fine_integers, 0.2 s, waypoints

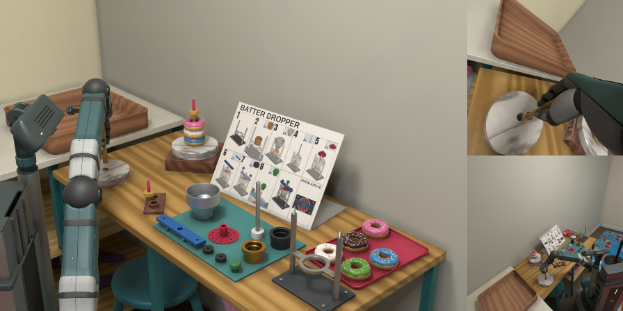R 64 619 128, 0 -1 -100, 3 100 -1, 4, tips 16 38 124, 21 57 125, 4 56 125. Base. Camera 383 -1345 971, 4 91 -42, 100 -5 -1
6411,61876,12839,412,31380,-129,370,1561,3785,12396,2128,5732,12529,444,5578,12527,0,0,0

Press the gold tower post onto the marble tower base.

6061,62278,11608,407,31412,-65,0,1560,4812,12064,2068,5132,12314,430,5136,12337,7,-2,-1
